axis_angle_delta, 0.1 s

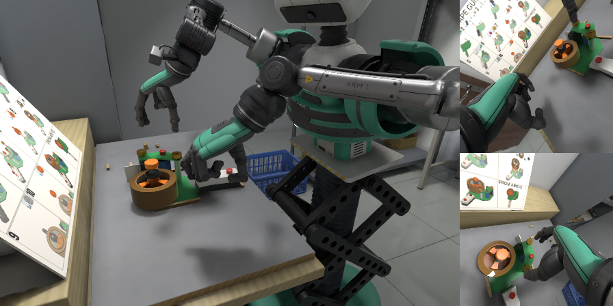R 501 -41 196, 1 1 -100, 65 -76 0, 77, tips 14 2 124, 24 93 125, 6 93 125, -10 42 62, -21 39 56. L 442 199 153, 1 0 -100, -92 39 -1, 26, tips 16 -19 107, 17 -75 107, 7 -44 74, -10 -41 66, -21 -39 59. Base. Camera 587 643 440, -33 -84 -43, -93 36 -1

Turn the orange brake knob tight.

right position: -2.2 -3.6 0.7; rotation: -0.05 0.08 1.00 7.5; gripper: 9.6; thumb: 0.1 -1.4 -0.1; index: 0.0 1.1 -0.1; middle: 0.0 1.2 0.0; ring: 0.0 0.0 0.1; little: 0.0 0.0 0.2
left position: 0.0 0.0 0.0; rotation: 0.47 -0.84 0.26 0.1; gripper: 2.6; thumb: 0.1 0.0 -0.1; middle: 0.0 0.0 0.0; little: -0.1 0.0 -0.1
base: 0.0 0.0 0.0
